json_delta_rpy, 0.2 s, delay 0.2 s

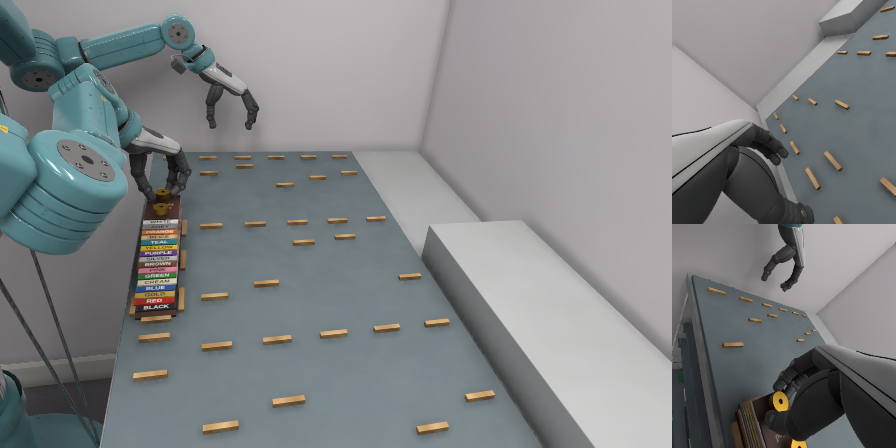R 332 171 84, 1 0 -100, 84 54 1, 23, tips 14 28 124, 24 66 125, 6 66 125. L 473 459 104, 0 0 -100, -100 0 0, 66, tips 15 -7 124, 21 -87 126, 4 -87 125. Base. Camera 413 -629 512, 26 81 -52, 97 -24 10

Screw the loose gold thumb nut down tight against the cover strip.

{"right": {"position": {"x": -0.6, "y": -0.6, "z": -0.4}, "rotation": {"roll": 0.1, "pitch": 0.1, "yaw": 20.7}, "grip": 0.28, "thumb": {"thumb_x": 0.0, "thumb_y": -0.9, "thumb_z": 0.0}, "index": {"index_x": 0.0, "index_y": 1.0, "index_z": 0.0}, "middle": {"middle_x": 0.0, "middle_y": 1.1, "middle_z": 0.1}}}
